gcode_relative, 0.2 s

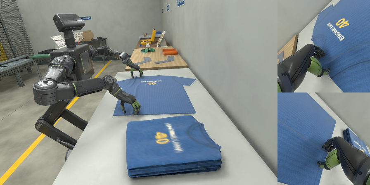R 423 -307 16, 2 -1 -100, 100 -1 2, 53, tips 15 13 124, 21 80 125, 4 82 125, -12 78 122, -28 80 109. L 427 306 16, 1 0 -100, -100 1 -1, 51, tips 15 -15 124, 21 -80 125, 4 -81 125, -12 -78 122, -28 -80 109. Base. Camera 542 -1119 503, -7 91 -41, 100 4 -8

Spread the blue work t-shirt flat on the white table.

T1 G91 G1 X0.0 Y0.0 Z0.0 A0.0 B0.0 C0.0 S17.5
T1 M100 (thumb) 1.0 16.7 -4.1
T1 M100 (index) 0.0 -9.4 -2.0
T1 M100 (middle) 0.0 -5.0 -1.0
T2 G91 G1 X0.0 Y0.0 Z0.0 A0.0 B0.0 C0.0 S18.4
T2 M100 (thumb) 1.5 -13.1 -3.9
T2 M100 (index) -0.2 7.8 -1.9
T2 M100 (middle) 0.0 5.1 -1.1
T2 M100 (ring) 0.0 1.5 0.0
T2 M100 (little) 0.0 1.9 0.0
